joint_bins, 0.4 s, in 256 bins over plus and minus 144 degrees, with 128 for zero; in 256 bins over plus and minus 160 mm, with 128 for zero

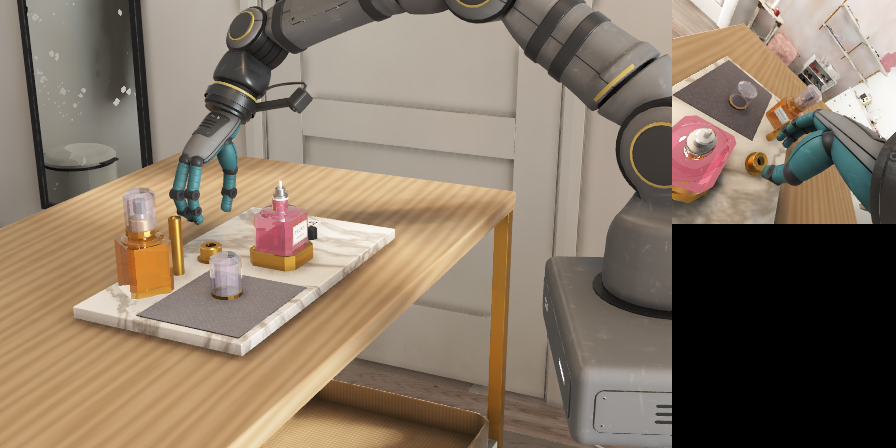R joints 30 48 5 65 36 66 -95, 572 -138 902, 0 0 -100, 59 81 0, 38, tips 13 14 105, 20 65 106, 6 64 105. Torso joints 503. Camera 304 1022 1298, 9 -94 -33, -100 -9 -2

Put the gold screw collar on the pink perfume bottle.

128 128 128 128 128 128 128 118 128 128 128 128 128 128 128 128 128 128
